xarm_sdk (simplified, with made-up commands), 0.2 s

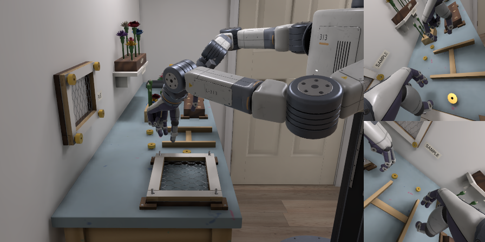R 494 -286 93, 0 0 -100, 96 -28 0, 44, tips 15 18 124, 24 76 126, 7 77 126, -10 40 66, -22 39 60. L 601 -98 70, -1 0 -100, -29 96 0, 42, tips 15 -18 124, 24 -75 125, 7 -75 125, -10 -41 65, -21 -39 59. Base. Camera 781 732 399, -25 -91 -32, -96 26 0
right.set_servo_cartesian([493.8, -285.7, 93.0, -179.8, -0.1, 73.9])
right.set_gripper_position(388)
right.move_thumb(14.5, 17.5, 124.3)
right.move_index(24.1, 76.1, 125.8)
right.move_middle(6.7, 76.7, 125.6)
right.move_ring(-9.9, 39.8, 65.8)
right.move_little(-21.5, 38.9, 59.8)
left.set_servo_cartesian([600.6, -98.1, 70.2, 179.9, -0.4, -162.9])
left.set_gripper_position(376)
left.move_thumb(15.2, -17.9, 124.2)
left.move_index(24.1, -75.3, 125.3)
left.move_middle(6.6, -75.4, 125.5)
left.move_ring(-9.6, -41.2, 64.8)
left.move_little(-21.1, -38.6, 59.2)
base.move(0.0, 0.0, 0.0)

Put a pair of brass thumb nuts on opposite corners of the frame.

right.set_servo_cartesian([493.7, -285.8, 92.8, -179.6, -0.1, 74.0])
right.set_gripper_position(390)
right.move_thumb(14.7, 18.1, 124.3)
right.move_index(24.1, 75.4, 125.8)
right.move_ring(-9.9, 40.6, 65.2)
right.move_little(-21.7, 38.9, 59.5)
left.set_servo_cartesian([617.8, -127.1, 69.5, 180.1, -0.2, -147.5])
left.set_gripper_position(378)
left.move_thumb(15.0, -17.9, 124.2)
left.move_index(24.2, -75.7, 125.3)
left.move_middle(6.7, -75.9, 125.5)
left.move_ring(-9.6, -40.5, 65.4)
left.move_little(-20.8, -38.8, 58.8)
base.move(-0.2, 0.1, 0.0)
